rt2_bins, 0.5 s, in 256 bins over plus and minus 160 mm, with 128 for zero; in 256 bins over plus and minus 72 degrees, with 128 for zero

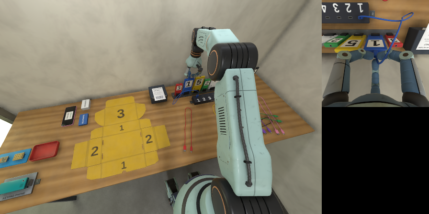R 621 -154 962, 0 0 -100, 51 86 0, 9, tips 0 -13 133, 11 6 133, -11 7 133. Base. Camera 43 192 1509, 56 -14 -82, -24 -97 0

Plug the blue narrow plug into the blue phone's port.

0 128 128 118 128 128 128 255 128 129 128 124 126 128 127 127 128 128 128 128
